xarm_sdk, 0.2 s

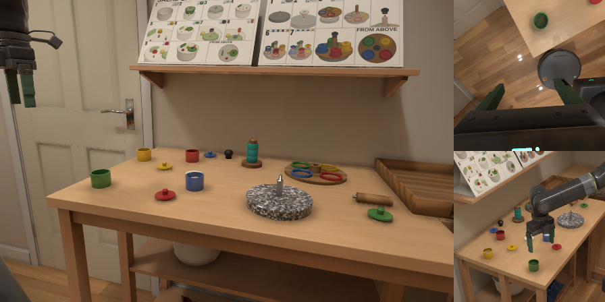R 303 370 1109, -1 0 -100, 0 -100 0, 100. Base. Camera 100 -427 1168, 76 60 -25, 62 -78 3
arm.set_servo_cartesian([303.0, 369.7, 1109.4, -179.9, 0.6, 0.0])
arm.set_gripper_position(773)
base.move(0.0, 0.0, 0.0)

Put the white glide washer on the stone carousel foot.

arm.set_servo_cartesian([352.6, 347.4, 1094.8, -180.0, -0.1, 0.0])
arm.set_gripper_position(742)
